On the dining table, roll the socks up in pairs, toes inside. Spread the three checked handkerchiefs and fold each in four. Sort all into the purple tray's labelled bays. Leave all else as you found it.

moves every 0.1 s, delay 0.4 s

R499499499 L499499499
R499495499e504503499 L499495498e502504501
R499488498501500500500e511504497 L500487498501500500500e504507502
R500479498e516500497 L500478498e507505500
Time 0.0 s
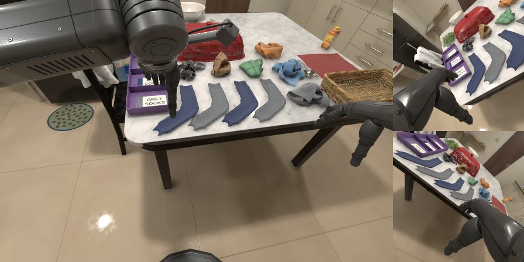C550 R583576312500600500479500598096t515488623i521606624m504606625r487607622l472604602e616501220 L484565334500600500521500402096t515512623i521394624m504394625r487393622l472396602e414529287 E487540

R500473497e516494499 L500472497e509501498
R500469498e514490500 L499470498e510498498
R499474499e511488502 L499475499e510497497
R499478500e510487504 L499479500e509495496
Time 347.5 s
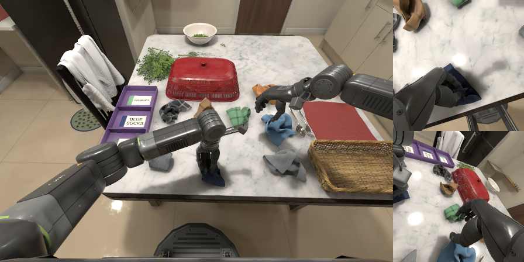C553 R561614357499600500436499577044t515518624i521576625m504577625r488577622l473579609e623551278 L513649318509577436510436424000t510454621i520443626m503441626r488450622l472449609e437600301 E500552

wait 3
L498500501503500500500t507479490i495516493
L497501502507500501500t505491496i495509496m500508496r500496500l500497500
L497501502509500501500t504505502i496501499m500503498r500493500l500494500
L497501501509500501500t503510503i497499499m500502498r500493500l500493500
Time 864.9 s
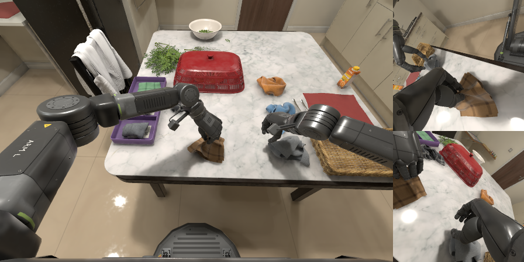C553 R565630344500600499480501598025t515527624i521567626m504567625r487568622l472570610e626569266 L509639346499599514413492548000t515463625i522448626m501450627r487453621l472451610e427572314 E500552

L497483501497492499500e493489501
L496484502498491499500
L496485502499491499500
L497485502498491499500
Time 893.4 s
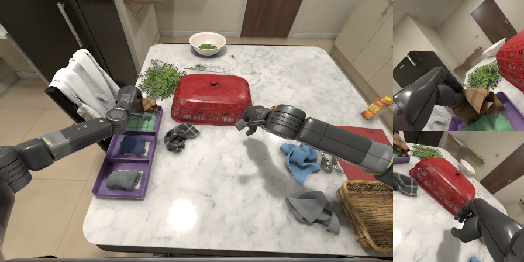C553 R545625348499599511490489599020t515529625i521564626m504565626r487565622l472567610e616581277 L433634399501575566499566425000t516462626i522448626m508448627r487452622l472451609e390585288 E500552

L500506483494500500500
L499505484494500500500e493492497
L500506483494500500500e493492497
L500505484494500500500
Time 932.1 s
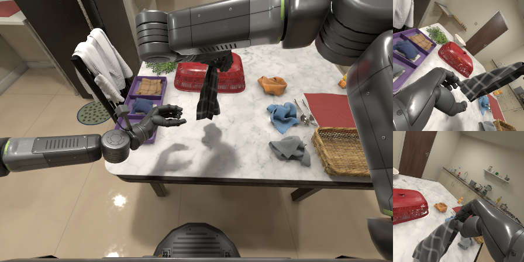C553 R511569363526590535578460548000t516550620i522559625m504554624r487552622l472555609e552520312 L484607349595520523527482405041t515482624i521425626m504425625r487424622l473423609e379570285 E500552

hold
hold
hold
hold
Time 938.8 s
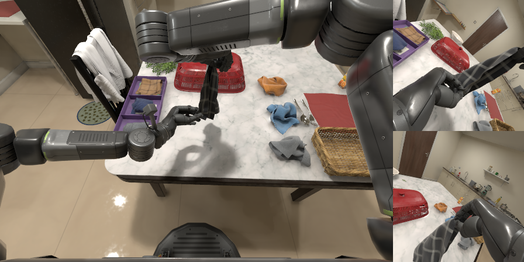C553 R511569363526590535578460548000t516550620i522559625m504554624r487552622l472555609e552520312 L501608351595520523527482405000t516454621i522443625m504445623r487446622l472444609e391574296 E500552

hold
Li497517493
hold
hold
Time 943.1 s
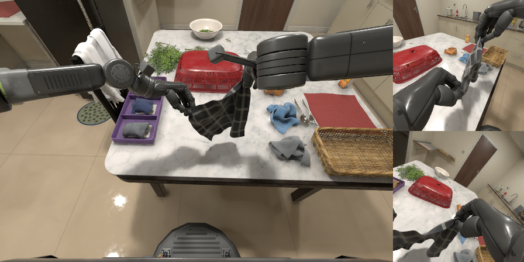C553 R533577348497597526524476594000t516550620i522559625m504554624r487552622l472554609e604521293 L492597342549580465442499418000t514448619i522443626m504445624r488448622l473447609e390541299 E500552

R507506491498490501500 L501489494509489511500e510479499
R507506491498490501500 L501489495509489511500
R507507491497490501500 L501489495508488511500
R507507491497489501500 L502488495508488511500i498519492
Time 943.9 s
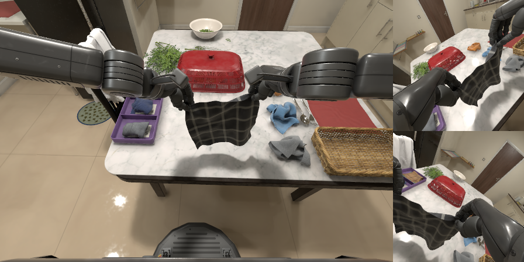C553 R539582342489598517498483598000t516550620i522559625m504554624r487552622l472554609e617527282 L491590340528596497468506405000t515448619i522442626m504446624r488448622l473447609e397519298 E500552

hold
hold
R498499500 Ll500501500
hold
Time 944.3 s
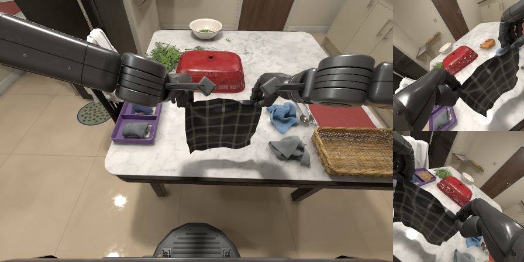C553 R541586338487598512484486598000t516550620i522558625m504555624r487552622l472554609e622531276 L492586339514598512481514403000t514448619i520441626m504446624r488449622l473447609e406512301 E500552

hold
R499499499 L498500499
hold
R498499499500499500500
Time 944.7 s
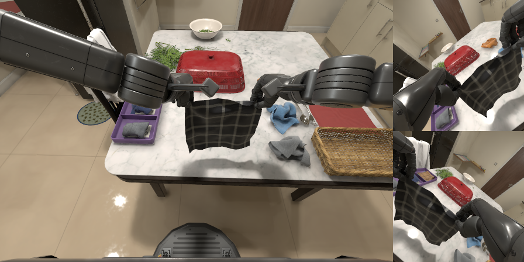C553 R541586338487598512484486598000t516550620i522558625m504555624r487552622l472554609e623531275 L492586339513598512481514403000t515448619i520441626m504446624r488449622l473447609e408511301 E500552

hold
hold
hold
hold
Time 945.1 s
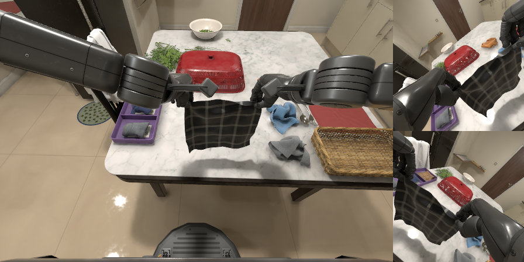C553 R541586338487598512484486598000t516550620i522558625m504555624r487552622l472554609e623531275 L491586339513598512481514403000t515448619i520441626m504446624r488449622l473448609e407511301 E500552

hold
hold
hold
R499500498499500500500 L499499498499499501500
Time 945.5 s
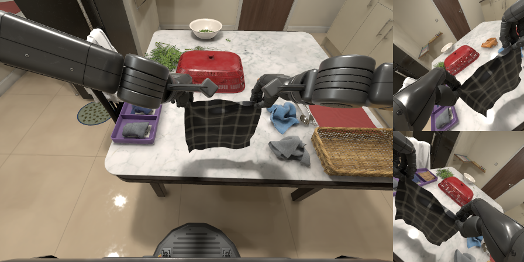C553 R541586338487598512483486598000t515550620i522558625m504555624r487552622l472554609e623531275 L491586339513598512481514403000t514448619i520441626m504446624r488449622l473448609e407511301 E500552

R499504493495501498500 L499501492495499502500
R499509486490501497500 L499504486490499502500
R499512482488501497500 L499506481488499502500
R499514480487501497500 L499507479487499503500e506493499
R499514477487501497500 L499509478487499504500
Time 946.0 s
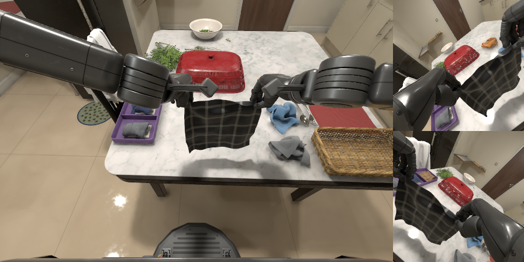C553 R541586338487599511484487598000t516550620i522558625m504555624r487552622l472554609e622531275 L491586338512599511482513402000t515448619i520441626m504446624r488449622l473448609e408511301 E500552

R499515475487501496500 L499510476487499503500
R499514472487500497500 L499511472487499503500
R499514469487500498500e497499502 L499512469487500502500
R499515469487500498500e498498502 L499514469486500502500
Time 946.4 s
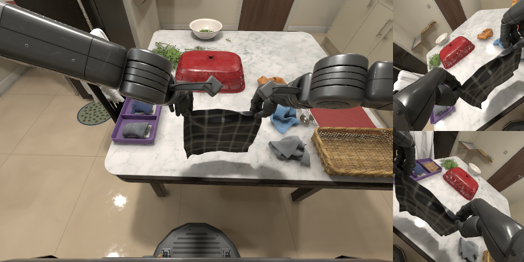C553 R541591331490599496485502599000t516550620i522559625m504555624r487552622l472554609e621530277 L491589331509600496483498402000t515448619i520441626m504446624r488449622l473448609e409509301 E500552

R499518473487500498500 L499517472487500502500
R499524481 L499523481492500501500
R499527491497500499500 L499528491
R499523504 L499524505e507511508
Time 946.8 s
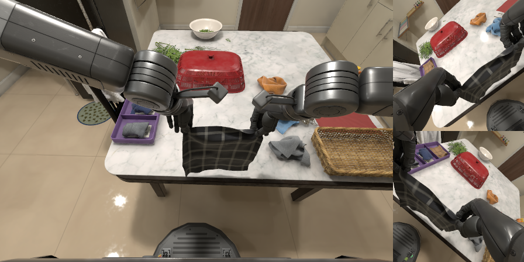C553 R541597319494597478486521597000t516551620i522559625m504555624r487552622l472554609e620530278 L491593320505597478484479403000t515448619i520441626m504446624r488449622l473448609e411510302 E500552

R499515516501500500500 L499516519501500500500e505509506
R499510526 L499510530e502510505
R499508531 L499509534501500500500e500510505
R500509530 L499510533
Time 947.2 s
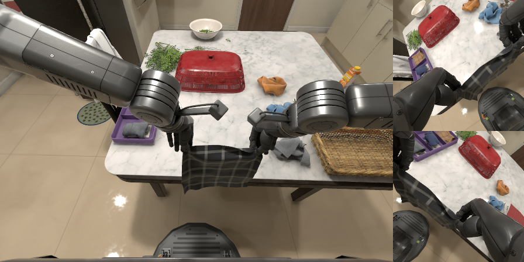C553 R541607311496594467487532594000t516551620i522559625m504555624r487552622l472554609e619532281 L491603312503594467485467407000t514448619i520441626m504446624r488449622l473448609e413515306 E500552

R500510526 L499511529500500500500
R500511523500500500500 L499512525
R499511522 L499512523499500500500
R499512522499500500500e490503512 L499513522
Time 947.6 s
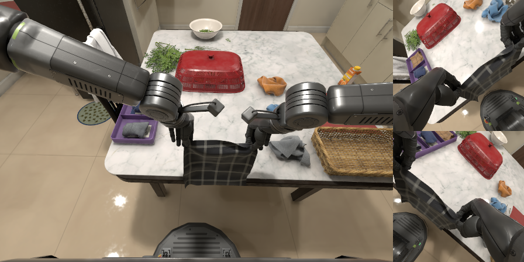C553 R541613322496594467486532594000t516551620i522559625m504555624r487552622l472554609e616534287 L491609324503594467485468406000t514448619i520441626m504446624r488449622l473448609e415520308 E500552

R499513522e488502513 L499514523499500500500
R500513521499500500500 L499514523
R500513521 L500515522499500500500
R499513522499500499500 L500515522499500500500e510512506
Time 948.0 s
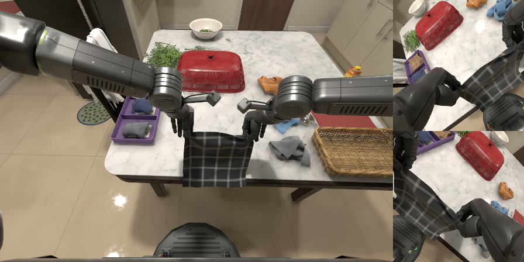C553 R541618332496594467486533594000t516551620i522559625m504555624r487552622l472554609e612537291 L491614334503594466485467407000t514448619i520441626m504446624r488449622l473448609e416526311 E500552

R499514521498500499500 L499516522498500500500
R499515522498500500500 L499516523498500501500
R500516521498500500500 L500517522
R500516521498500499500 L500517522499500500500
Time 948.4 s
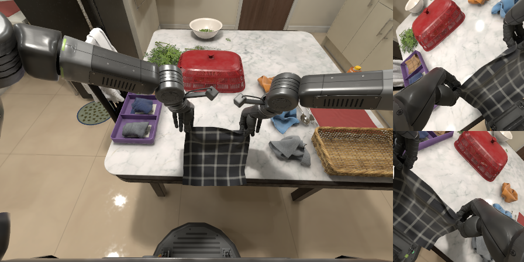C553 R541623340496594465486534593000t516551620i522559625m504555624r487552622l472554609e609538295 L491620343503593464485465407000t514448619i520441626m504446624r488449622l473448609e419530313 E500552

R500516521498500499500 L499517521498500500500
R499516521 L499517521498500500500
R499516520498501500500 L499518521498500500500
R499516519498501500500 L499518520498500501500e512530502
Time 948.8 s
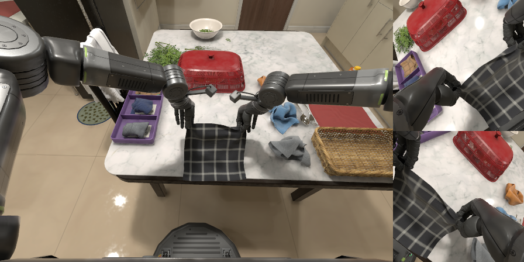C553 R541631350497592461486538591000t516551620i522559625m504555624r487552622l472554609e601544301 L491628353502592461485462409000t514448619i520441626m504446624r488449622l473448609e424539316 E500552

R500515518498500499500 L499518520498499501500e516530502
R500514517498500499500 L499518519498499500500
R500514517 L500518519498500500500
R499515518498500500500 L500518519
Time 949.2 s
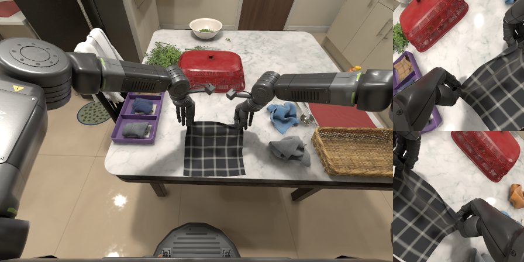C553 R541638359497591458487541590000t516551620i522559625m504555624r487552622l472554609e595550306 L491636363502591458485459410000t514448619i520441626m504446624r488449622l473448609e429550317 E500552

R499515519 L500517519498500501500
R499512516499500499500 L499514517
R500508512499500499500 L499509514
R500506510 L499507512500500500500
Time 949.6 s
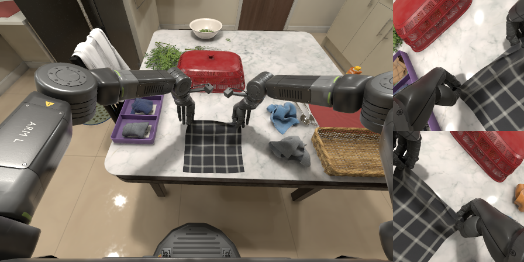C553 R542645367497589455487544589000t516551620i522559625m504555624r487552622l472554609e587557309 L491644371501589455485455412000t514448619i520441626m504446624r488449622l473448609e438561317 E500552

R499506510 L499506510
R499504508500500500500 L499505504
Le525509492
R500499500
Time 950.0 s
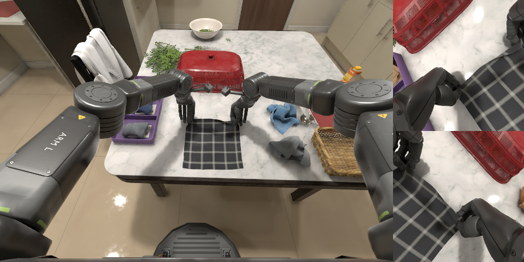C553 R542649372498588453487546588000t516551620i522559625m504555624r487552622l472554609e581562311 L491649377501588453486454413000t514448619i520441626m504446624r488449622l473448609e447567315 E500552

hold
hold
R499499499
hold
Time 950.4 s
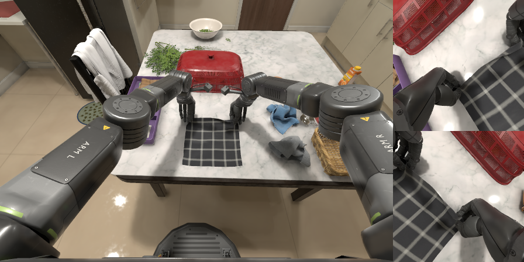C553 R542652376498588452487547587000t516551619i522559625m504555624r487552622l472554609e576565312 L491651380501588453485453413000t514448619i520441626m504446624r488449622l473448609e460573312 E500552

Rt502512494i498486495m500496498 Lt504486493i500519493l500499500e492499502
R499498499502500499500t501508497i498489496m500497499 L499498498502500501500t502497499i500513496m500503499r500497500l500497500
R498498499504500498500t501506498i499489497r500501500l500501500 L499499498503500501500t500511504i499505498m500498500r500494500l500494500
R498498499504500498500t501498501i499493498m501500500r500503500l500503500 L500499498504500501500t499516505i498502499m500497501r500493500l500494500
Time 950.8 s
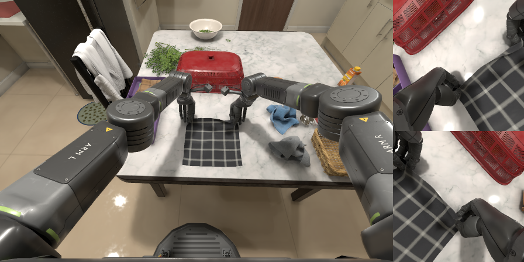C553 R542652376498588453487547587000t516551619i522559625m504555624r487552622l472554609e576566312 L491652380501588453486453413000t514448619i520441626m504446624r488449622l473448609e461574312 E500552

R499499498504500499500t500487504i500499500m500504501r500507500l501506500 L500498498504500501500t500520505i499500498m500494501r500493500l500493500
R500500499504500499500t500484504i499501500m500505501r500507500l501506500 L500498499505500500500t501516503i500498499m500495501
R500499500504500500500t499482504i499503500m500507501r500507500l500507500 L499499499504500500500t500508501i500495500m500495500r500495500l500495500
R499499501504500501500t500490501 L499499499504500499500t500501500r500497500
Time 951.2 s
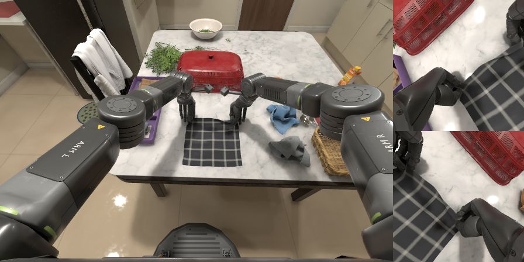C553 R541652376499590456488544589000t515550620i522559626m504555624r487553622l472555609e577564312 L491652380500589455486455412000t515452621i522441626m504445624r488445621l473443609e453572314 E500552

R499499501504500501500t500495500i500503500m500504500r500504500l500504500 L499499500504500499500t500501499i500496500m500496500r500496500l500496500
R499499501504500500500t500498500i500503500m500503500r500503500l500503500 L499499500504500499500i500497500e491503499
R500499502505500500500 L499499501505500499500
R500499504506500501500 L499499503506500499500
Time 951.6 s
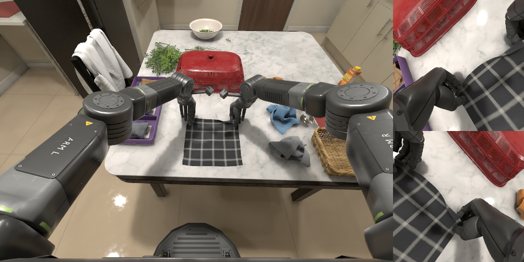C553 R541652376500592460488540591010t515535624i521560626m504560625r487560621l473561609e579564312 L491652381499592460487460409015t515470625i521440625m504439625r488439621l473437609e449571315 E500552

R500499507506500501500l500501500 L499500505506500499500
R500499510506500501500 L500499506506500499500
R500499511507500501500 L498500507506500499500
R499499511507500501500 L498499507507500499500
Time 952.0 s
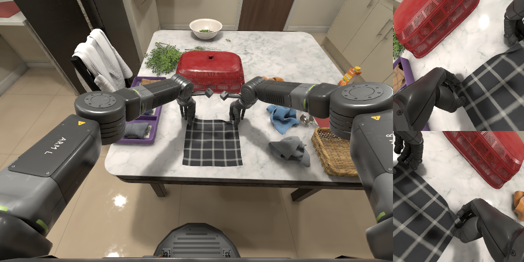C553 R541653378499594466488533594020t515530625i521564626m504565626r487565621l472566609e582563311 L491653382500594467486467407020t515471624i521436625m504435625r487435621l473433609e443571315 E500552

R500498511507500501500t500499500r500501500 L498498507508500499500r500499500l500499500
R500496512508500501500 L499495507509500499500
R500492511510500501500i500501500m500501500l500501500 L499492506509500499500t500501500i500499500m500499500
R500489508510500501500e505489499 L498488504509500498500
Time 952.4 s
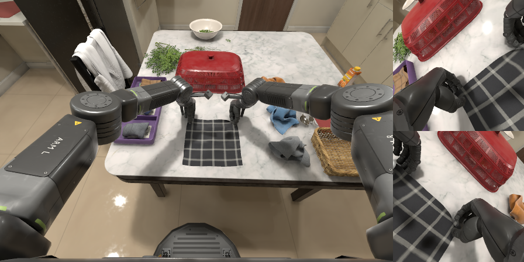C553 R542653382498597474487526596020t515529625i521564626m504565626r487565621l472567609e581564311 L491653385501596474486474404020t515471624i521436625m504435625r487435621l473433609e442571315 E500552

R500484501509500501500t500497500i500503500m500503500r500503500l500503500e510485499 L498484499509500498500t500503500i500497500m500497500r500497500l500497500
R501479493507500501500 L498480491507500499500e479481502
R501476484505500501500t500496500i500504500m500504500r500504500l500504500 L499476483505500499500t500505500i500495500m500496500r500495500l500495500e478478502
R501475478505500500500t500497500i500504500r500503500l500503500 L499475478504500499500r500497500
